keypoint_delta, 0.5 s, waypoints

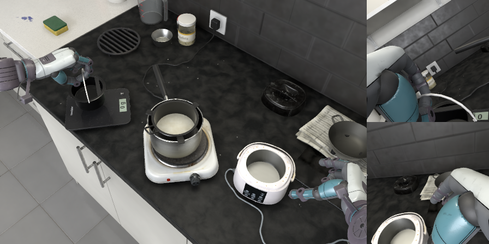R 316 743 429, -48 72 51, 72 -1 69, 73, tips 21 -5 153, 21 121 155, 8 54 93. L -304 770 813, 45 82 34, -65 57 -51, 0, tips 24 -50 133, 29 -63 135, 9 -56 79. Camera 930, 0 78 63, 100 0 0

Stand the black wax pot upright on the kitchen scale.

R500500500503500503496500496t500501500i500499500m500500500 L499505500498502497503497502t501495497i501504497m500500500
